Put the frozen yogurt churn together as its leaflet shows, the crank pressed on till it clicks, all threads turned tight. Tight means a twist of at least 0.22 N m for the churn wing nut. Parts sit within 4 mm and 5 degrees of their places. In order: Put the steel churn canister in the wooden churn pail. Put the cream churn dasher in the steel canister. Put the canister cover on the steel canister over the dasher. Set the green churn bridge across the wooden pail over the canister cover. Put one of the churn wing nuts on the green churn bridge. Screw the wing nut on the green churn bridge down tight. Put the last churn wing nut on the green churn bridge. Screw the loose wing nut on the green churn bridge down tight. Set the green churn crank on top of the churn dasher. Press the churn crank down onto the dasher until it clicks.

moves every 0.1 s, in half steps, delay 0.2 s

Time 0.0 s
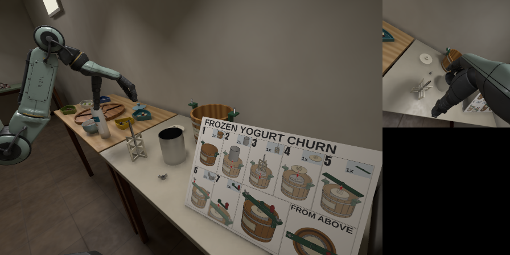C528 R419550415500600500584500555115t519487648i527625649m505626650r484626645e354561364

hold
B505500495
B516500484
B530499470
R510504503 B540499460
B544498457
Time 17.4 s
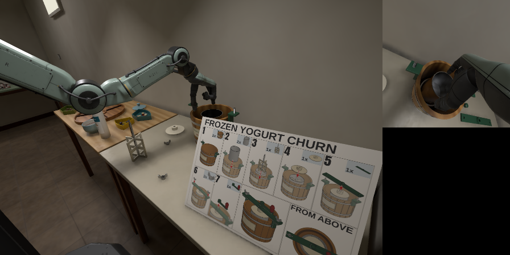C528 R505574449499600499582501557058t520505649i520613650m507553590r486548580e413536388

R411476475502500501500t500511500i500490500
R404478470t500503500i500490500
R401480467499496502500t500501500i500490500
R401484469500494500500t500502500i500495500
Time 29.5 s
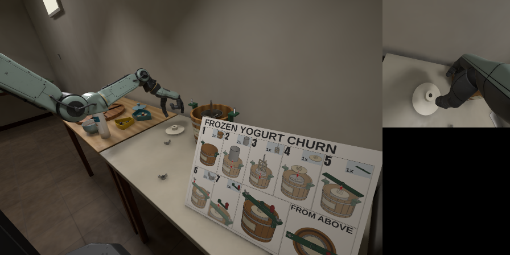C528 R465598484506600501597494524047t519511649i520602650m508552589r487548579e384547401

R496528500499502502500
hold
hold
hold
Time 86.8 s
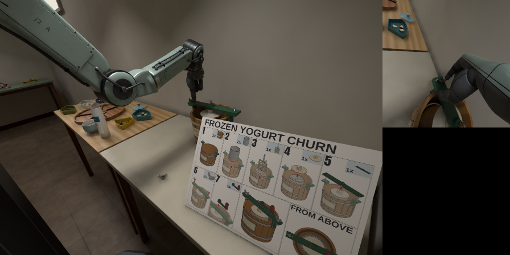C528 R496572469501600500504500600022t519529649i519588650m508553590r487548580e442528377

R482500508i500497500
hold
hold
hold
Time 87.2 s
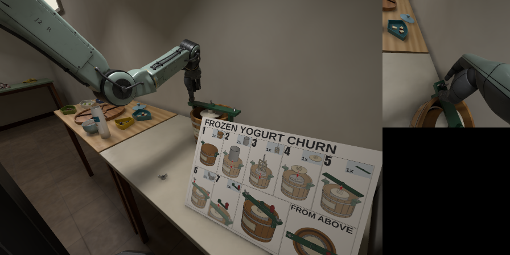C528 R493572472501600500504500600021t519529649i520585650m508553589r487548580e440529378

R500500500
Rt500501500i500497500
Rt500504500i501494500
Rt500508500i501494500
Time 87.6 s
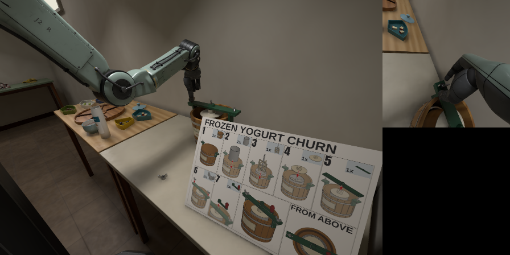C528 R493572472501600500504500600020t519529649i520584650m508553589r487548580e440529378

Rt500504500i501494500
Rt500504500i500495500
Rt500503500i500496500
hold
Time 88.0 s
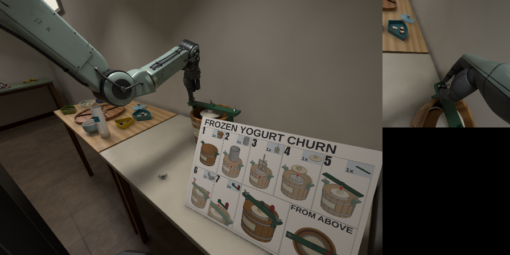C528 R493572472501600500504500600011t519535649i521577650m508553589r487548580e440529378

Ri500496499m500500499r500500499
R500500500500502500500t501503499i501496499m500500497r500500497
R500502500500514500500t500501500i500501500m500500501r500500501
R499504502500528500500i500502500m500500501r500500501
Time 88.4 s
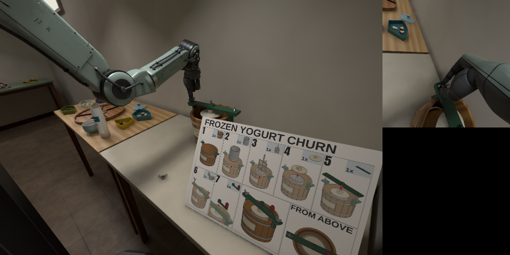C528 R493572472501600500504500600007t519537649i521573650m508553589r487548580e440529378

R499504502500534500500
R498502499500538500500
R500500500500548500500
R500500500500558500500
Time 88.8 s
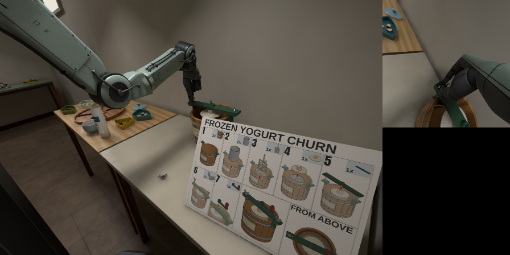C528 R493572472500600500522500598006t520538649i521573650m508553589r487548580e437531377

R499498502501562498500
R497500501501564498500t501501500
R497500501501566498500t502502500
R500500500498564499500i499500501
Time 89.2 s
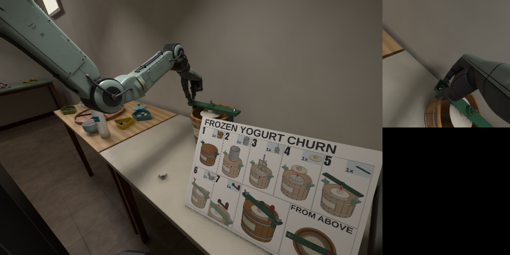C528 R493572472500600500560500580007t518537649i521573650m508553589r487548580e430533376

R500500500498564499500
R500500500498568499500t504502500
R500500500498572499500
R500500500500572500500t505503499i499500499
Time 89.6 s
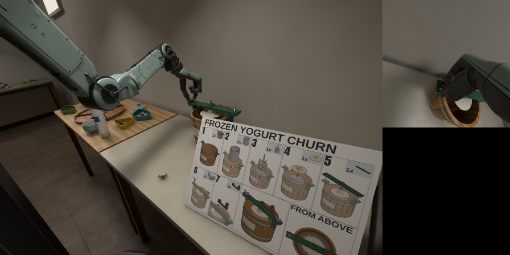C528 R493572472500600500591500542007t517537649i521574651m508553589r487548580e427532381

R500500500500566500500t506503499
R501500498498558499500t508504499
R499500497498542499500t510504500i499499500
R499498497t511505500
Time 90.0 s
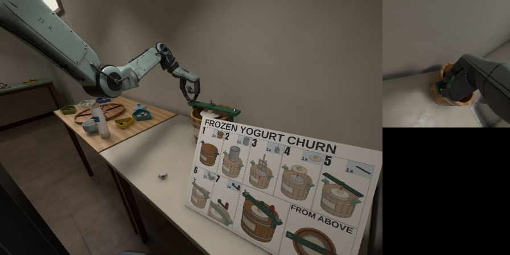C528 R493572473500600501600500490008t514537648i521574650m508553589r487548580e427525393

R499498497500506500500t513505500
Rt514506499
Rt515506499
R500498500500500500500t515506499i498499499
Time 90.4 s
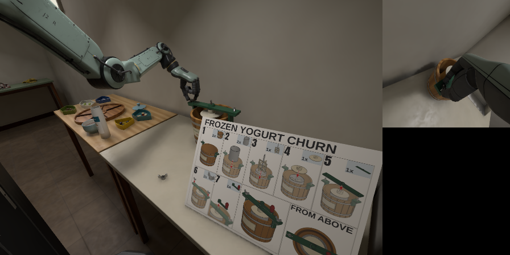C528 R493572473501600500596499473007t514537649i522574651m508553589r487548580e428521398

Rt516506499
Rt516507499i498498499
Rt517507499
R501498498500498500500t518504499i498501499
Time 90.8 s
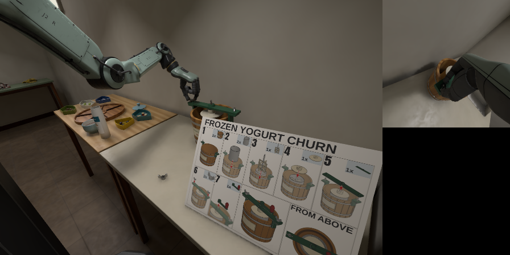C528 R493572473501600500596499473007t515537649i521575650m508553589r487548580e428521397

R501498498500486500500t518500499i497505499
R501498498500476500500t518496499i496510499
R501496498500470500500t517494499i496512500
R499490502500470500500t515493499i496511500
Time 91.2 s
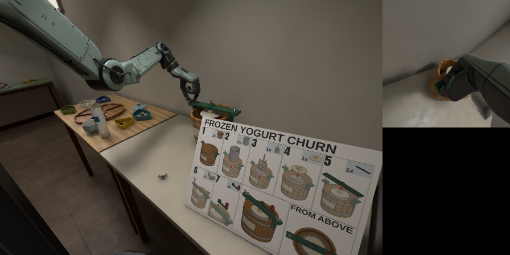C528 R493572472501600500598499480008t518537649i521575649m508553589r487548580e428523395

R500476506500484500500t509496499i499503500
R498468499500494500500t498498500i500498500
R496454488500486500500t488499501
R489452471500476500500t486500501i500497500
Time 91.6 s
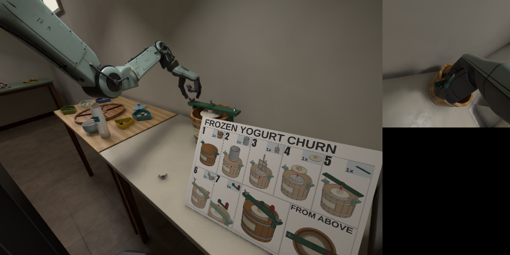C528 R493570472501600500600499499022t534529648i519587650m508553589r487548580e427526391

R484472451500468500500
R480500439499464502500t495500500
R477516436499464502500
R477524434500464500500
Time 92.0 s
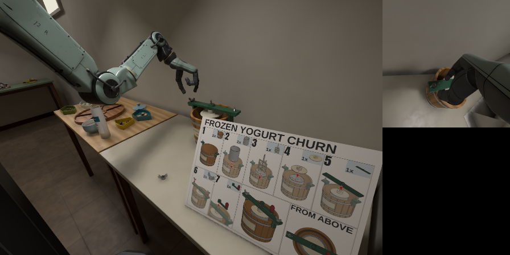C528 R491561466501600500599499516021t521528649i520584650m508552589r487548580e425531383

R478528432500464500500
R478530432500464500500
R479532435500462500500
R479534435500462500500
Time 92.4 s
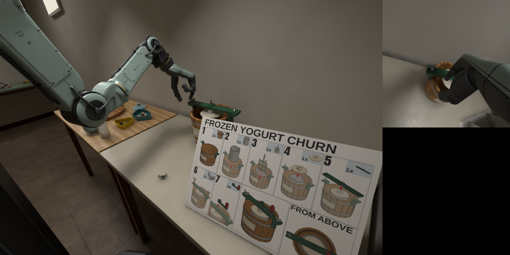C528 R486565452501600500590499543021t519528648i520584650m508552589r487548580e419540365

R480534437500464500500
R480536437500464500500
R480536437500464500500
R480536437500464500500
